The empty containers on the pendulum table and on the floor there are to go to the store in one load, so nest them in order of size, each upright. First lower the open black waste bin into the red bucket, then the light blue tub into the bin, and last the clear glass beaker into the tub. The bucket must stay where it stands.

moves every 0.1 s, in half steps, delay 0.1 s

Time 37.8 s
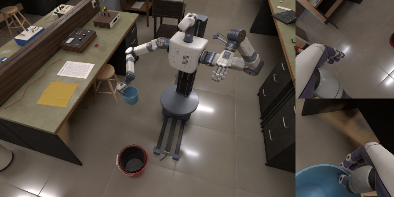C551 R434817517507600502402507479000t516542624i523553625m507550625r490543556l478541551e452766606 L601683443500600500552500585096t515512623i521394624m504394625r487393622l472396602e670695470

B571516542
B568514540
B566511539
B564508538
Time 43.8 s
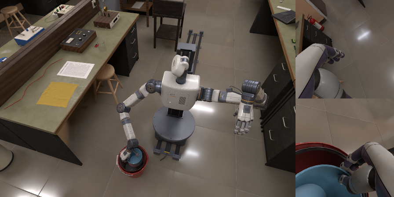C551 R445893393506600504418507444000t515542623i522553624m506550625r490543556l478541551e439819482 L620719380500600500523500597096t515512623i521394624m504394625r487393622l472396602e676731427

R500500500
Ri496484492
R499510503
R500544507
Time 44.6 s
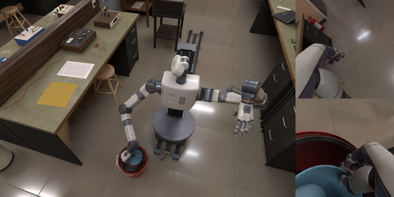C551 R444907395506600504418507444000t515542623i524552624m506551625r490543556l478541551e443824482 L620719380500600500523500597096t515512623i521394624m504394625r487393622l472396602e676731427

R501592502e542528473
R500588500e547528470
R502582499i498482491e552528469
R500568500e547524470
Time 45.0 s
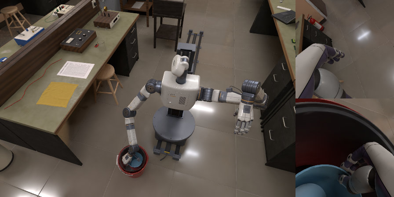C551 R445926396506600504418508444000t515542623i521553625m506551625r490543556l478541551e452830477 L620719380500600500523500597096t515512623i521394624m504394625r487393622l472396602e676731427

R500552500e539516473
R500542500i498481490e533512474
R502532499t501525488i500486494m499487492
R500516500t500506498i499497499m500497499
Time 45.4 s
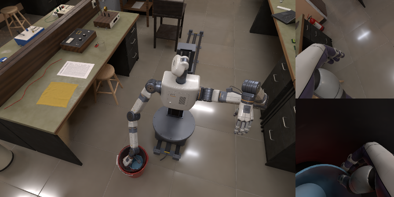C551 R445939396506600504418507444000t515542623i521553625m506550625r490543556l478541551e461834471 L620719380500600500523500597096t515512623i521394624m504394625r487393622l472396602e676731427

Rt500499500i496503500m500501500
Rt499497500i497504500m499503500
R500500500t499494500i499507500m499509500r500499501l500500501
Rt499493500i501508501m500510500r500498504l500499504
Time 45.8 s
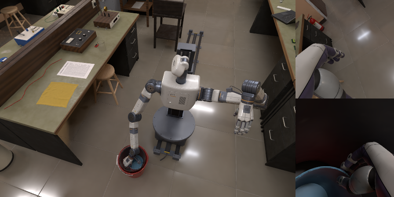C551 R445941396506600504418507444000t515539624i520555625m506552625r490543556l478541551e463835469 L620719380500600500523500597096t515512623i521394624m504394625r487393622l472396602e676731427

Ri502505501r500499503l501497504
Rt501497500i503502500m501503500r500498506l501498505
Rr500499504l500500503
Ri501500500r500500504l500500503
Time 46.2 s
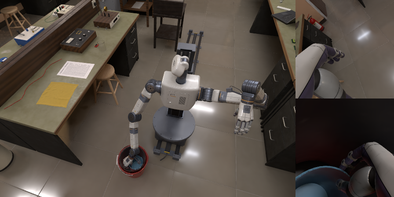C551 R445941396506600504418507444015t514532624i522562625m506562625r490542560l479539555e463835469 L620719380500600500523500597096t515512623i521394624m504394625r487393622l472396602e676731427

Rr500500502l500500503
Rr500500502
Rr500500502
Rr500500502l501500501
R502496503
R505484504498500501500r500499501
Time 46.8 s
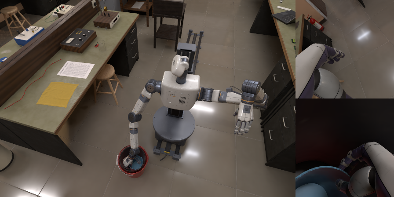C551 R445941396506600504418507444015t515532624i523562625m507562625r490541565l478539559e463835469 L620719380500600500523500597096t515512623i521394624m504394625r487393622l472396602e676731427

R505458504
R507434503
R506418505
R509408506e441468538
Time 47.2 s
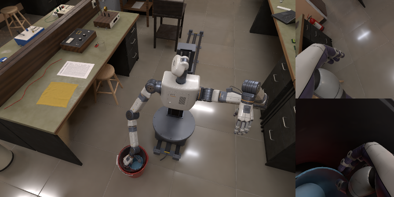C551 R446933396505600503417506444015t515532624i523562625m507562625r490540566l479539560e457833475 L620719380500600500523500597096t515512623i521394624m504394625r487393622l472396602e676731427

R509398506e442462533
R509390506e445460529
R509386506e449460525
R510388508t500491500i500509500m500509500e456460521
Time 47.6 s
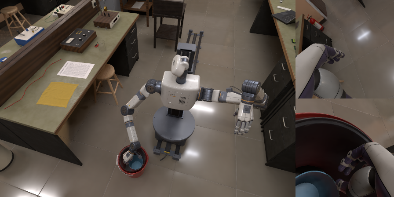C551 R448912398505600503417506444015t515532624i523562625m507562625r490540566l479539560e445826483 L620719380500600500523500597096t515512623i521394624m504394625r487393622l472396602e676731427

R508386509502500499500t500479500i500521500m500521500e460458516
R499386513t500468500i500530500m500529500e458454517
R478398525503504498500t500468501i500533500m500533500e457448525
R459404536502508496500e452438536
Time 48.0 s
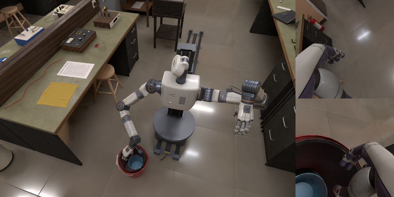C551 R449888400505600503417506444051t515514625i523580626m507580626r490540566l479539560e436817487 L620719380500600500523500597096t515512623i521394624m504394625r487393622l472396602e676731427

R448410541502508496500t500488499
R443412544503508498500
R439412545503508498500
R438412543502508496500
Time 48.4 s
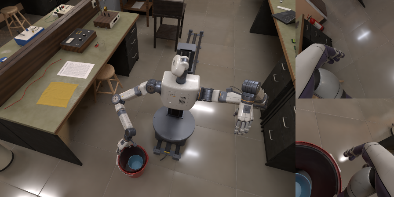C551 R439869408507600504415508449096t515491624i524603625m507603625r490540566l479539560e426803496 L620719380500600500523500597096t515512623i521394624m504394625r487393622l472396602e676731427

R439412542502508496500
R442414543502508496500
R440414544503508498500
R438412543503508498500
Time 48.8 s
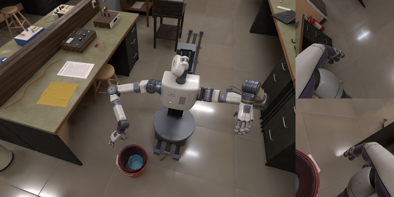C551 R427851417510599505412511454096t515491624i523603625m507603625r490540566l479539560e420784506 L620719380500600500523500597096t515512623i521394624m504394625r487393622l472396602e676731427

R439412545502508496500
R440414544501508497500
R440412544501508497500
R439412542501510497500e525402539
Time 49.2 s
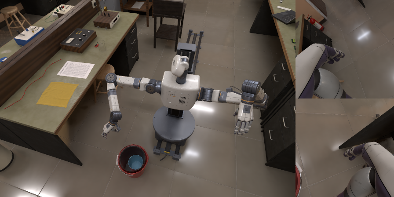C551 R414832427512599505410513459096t515491624i523603625m507603625r490540566l479539560e419758515 L620719380500600500523500597096t515512623i521394624m504394625r487393622l472396602e676731427

R438412543502510496500e529418541
R440414544502508496500e530434540
R440414544501508497500
R440414544502508499500
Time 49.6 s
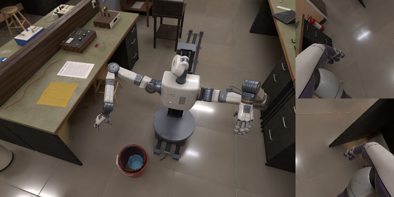C551 R402814436514599505407515465096t515491624i523603625m507603625r490540566l479539560e425739523 L620719380500600500523500597096t515512623i521394624m504394625r487393622l472396602e676731427

R439414545502508499500
R440412544501508497500
R440412544501508497500
R440412544502508496500
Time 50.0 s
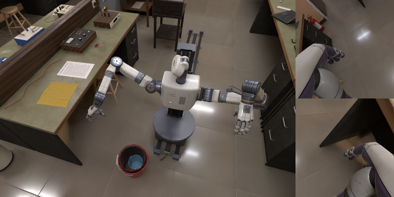C551 R390796445516599504406517471096t515491624i523603625m507603625r490540566l479539560e431731530 L620719380500600500523500597096t515512623i521394624m504394625r487393622l472396602e676731427

R439414542503508498500
R443420540502508499500
R452430536502508499500
R463446528
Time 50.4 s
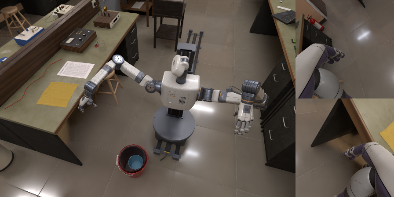C551 R377778454519598504405519476096t515491624i523603625m507603625r490540566l479539560e433729531 L620719380500600500523500597096t515512623i521394624m504394625r487393622l472396602e676731427

R480472514500502500500
L500500500
hold
hold
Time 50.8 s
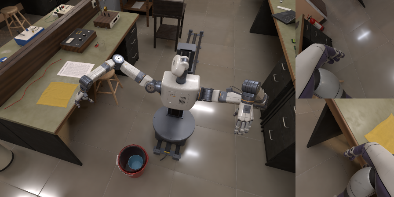C551 R372770458519598504404520479096t515491624i523603625m507603625r490540566l479539560e433728531 L620719380500600500523500597096t515512623i521394624m504394625r487393622l472396602e676731427

R500498500 L500498500
R500490500e502486499 L500490500e500490500
R500476500e502470499 L500476500e500476500
R500460500e502460499 L500460500e500460500
R500450500e499458498 L500450500e496454498
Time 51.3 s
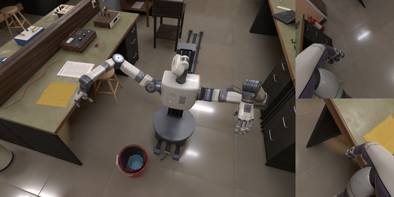C551 R372768458519598504404519479096t515491624i523603625m507603625r490540566l479539560e433725530 L620717380500600500523500597096t515512623i521394624m504394625r487393622l472396602e676729427

R500450500e499456498 L500450500e496454498
R500454500e499456498 L500452500e497454499
R500458500e499458498 L500458500e500458500
R500460500e500458500 L500460500e501460502
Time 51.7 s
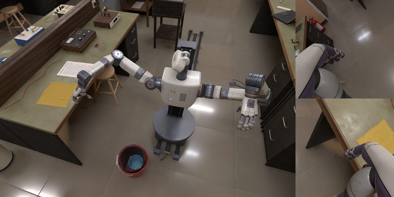C551 R372758458519598504404519479096t515491624i523603625m507603625r490540566l479539560e433716530 L620706380500600500523500597096t515512623i521394624m504394625r487393622l472396602e676719427

R500460500e500458500 L500460500e500460500
R502458499e500458500 L500458500e500458500
R502458499e500458500 L500460500e500458500
R500462500e500460500 L500462500e501460502
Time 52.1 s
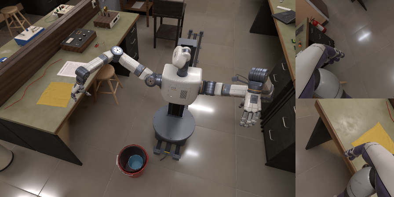C551 R373749458519598504404519479096t515491624i523603625m507603625r490540566l479539560e433707530 L620697380500600500523500597096t515512623i521394624m504394625r487393622l472396602e676710427

R500468500e498462501 L500468500e504464502
R500482500e498472501 L500482500e506476501
hold
hold
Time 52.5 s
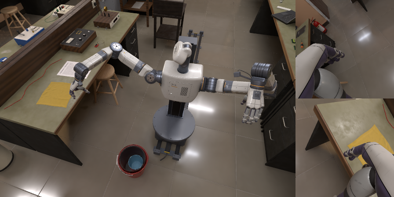C551 R373742458519598504404519479096t515491624i523603625m507603625r490540566l479539560e433699530 L620691380500600500523500597096t515512623i521394624m504394625r487393622l472396602e676703427

hold
hold
hold
B498500499
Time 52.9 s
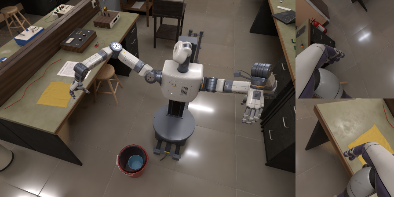C551 R373742458519598504404519479096t515491624i523603625m507603625r490540566l479539560e433699531 L620691380500600500523500597096t515512623i521394624m504394625r487393622l472396602e676703427

B491500496
B482501492
B473502488
B464502484
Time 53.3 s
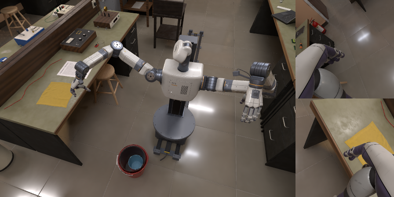C551 R373743465519598504404520480096t515491624i523603625m507603625r490540566l479539560e434699535 L619691383500600500524500597096t515512623i521394624m504394625r487393622l472396602e676703429

B457502481
B450502478
B444501475
B438500473
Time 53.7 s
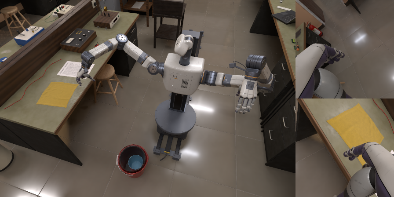C551 R377742495519598503403519486096t515491624i523603625m507603625r490540566l479539560e441699559 L617691398500600500530500595096t515512623i521394624m504394625r487393622l472396602e677703440

B434499471
B431497470
B429495468
B428494468
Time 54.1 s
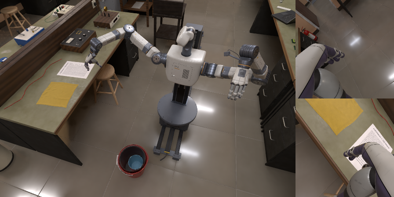C551 R383742538519598501402519494096t515491624i523603625m507603625r490540566l479539560e453699595 L615691421500600500538500593096t515512623i521394624m504394625r487393622l472396602e678703457

B428493468
B430491469
B434489471
B438489472
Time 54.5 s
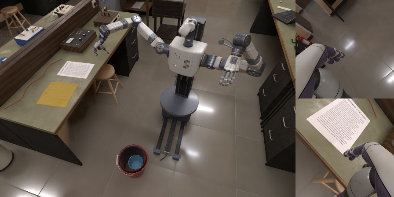C551 R392742585519598499402519503096t515491624i523603625m507603625r490540566l479539560e467699636 L612691448500600500546500589096t515512623i521394624m504394625r487393622l472396602e678703477

B444489474
L502500499 B450488477
B457489480
B464491484
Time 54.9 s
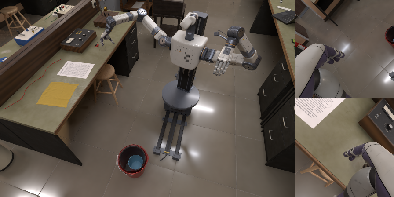C551 R399742622519598497402519510096t515491624i523603625m507603625r490540566l479539560e479699668 L608691469500600500553500585096t515512623i521394624m504394625r487393622l472396602e677703494

B472493487
B480494491
B490496495
hold
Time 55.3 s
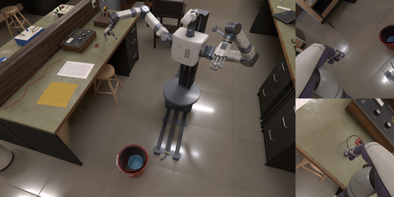C551 R404742640519598497403519514096t515491624i523603625m507603625r490540566l479539560e485699685 L607691479500600500556500583096t515512623i521394624m504394625r487393622l472396602e677703503

hold
hold
hold
hold
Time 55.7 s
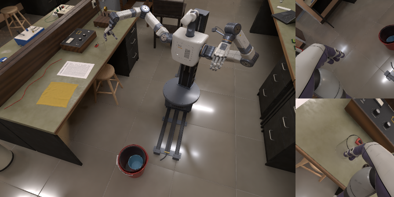C551 R403742639519598497403519514096t515491624i523603625m507603625r490540566l479539560e486699686 L607691479500600500556500583096t515512623i521394624m504394625r487393622l472396602e677703503

hold
hold
R478474510500502500500
R450452523501506497500
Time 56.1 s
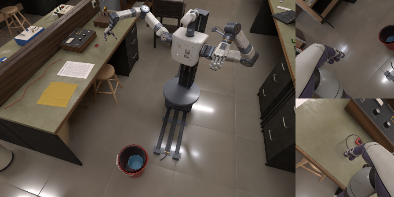C551 R403742640519598497403519514096t515491624i523603625m507603625r490540566l479539560e486699686 L607691479500600500556500583096t515512623i521394624m504394625r487393622l472396602e677703504

R426456530499508496500
R414480530499510496500
R411506530501508497500
R416526527501508497500
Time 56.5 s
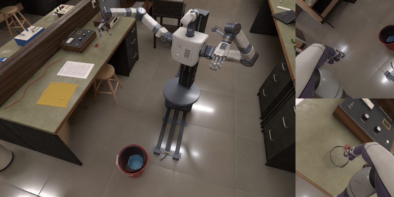C551 R388735646522597495405522520096t515491624i523603625m507603625r490540566l479539560e477700677 L607691479500600500556500583096t515512623i521394624m504394625r487393622l472396602e677703504

R426532523
R437528517500506500500
R459518511
L500500500
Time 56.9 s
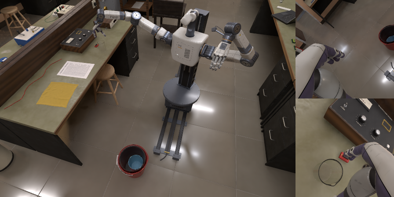C551 R373741651524597494406524524096t515491624i523603625m507603625r490540566l479539560e466703661 L607691479500600500556500583096t515512623i521394624m504394625r487393622l472396602e677703504

hold
R500498500
hold
R499502498
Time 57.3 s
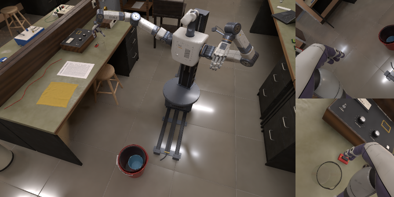C551 R372741651523597494406524524096t515491624i523603625m507603625r490540566l479539560e465704658 L607691479500600500556500583096t515512623i521394624m504394625r487393622l472396602e677703504

R499524496
R500552493
R500572493
R499572496e502518523
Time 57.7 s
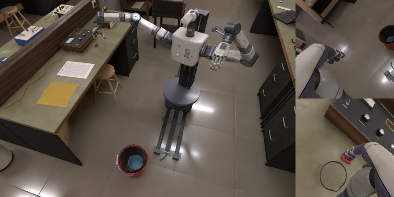C551 R372748650523597494406524524096t515491624i523603625m507603625r490540566l479539560e465706661 L607691479500600500556500583096t515512623i521394624m504394625r487393622l472396602e677703504

R501564497e498518518
R500550500500500500500
R500532500
R500514500
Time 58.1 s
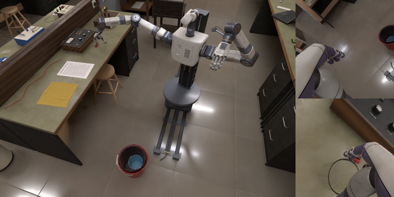C551 R372760649523597494406524524096t515491624i523603625m507603625r490540566l479539560e465710665 L607691479500600500556500583096t515512623i521394624m504394625r487393622l472396602e677703504

hold
Rt500504500i500498500m500497500
Rt500506500i500496500m500495500
Rt500506500i500496500
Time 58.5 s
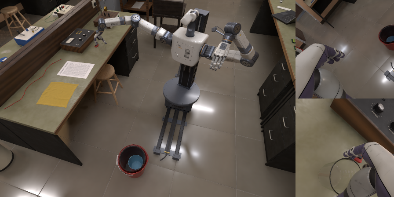C551 R372761649523597494406524524093t515493624i523601626m507601625r490540566l479539560e465711665 L607691479500600500556500583096t515512623i521394624m504394625r487393622l472396602e677703504

Rt500505500i500496500m500495500
Rt500506500i500496500m500495500
Rt500506500i500496500m500495500
Rt500506500i500496500m500495500
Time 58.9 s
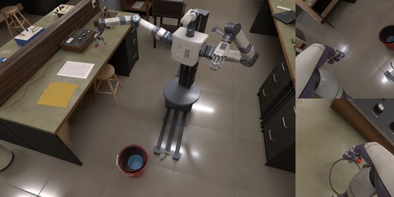C551 R372761649523597494406524524080t515500624i523595626m507595625r490540566l479539560e465711665 L607691479500600500556500583096t515512623i521394624m504394625r487393622l472396602e677703504

Rt500506500i500496500m500495500
Rt500506500i500496500m500495500
Rt500506500i500496500m500495500
Rt499500500i500496500m500495500
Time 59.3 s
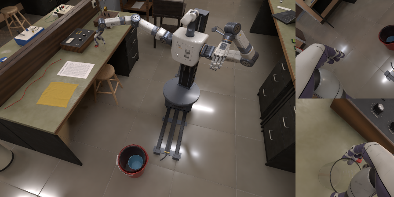C551 R372761649523597494406524524068t515506624i523590626m506589625r490540566l479539560e465711665 L607691479500600500556500583096t515512623i521394624m504394625r487393622l472396602e677703504

Rt500503500i501500500m500499500
Rt500513500i500496500m500495499r500500498l500500499
Rt501525498i499491500m500491499r500500497l500500497
Rt502529497i499487500m500487498l501500497
Rt502526497r500500497
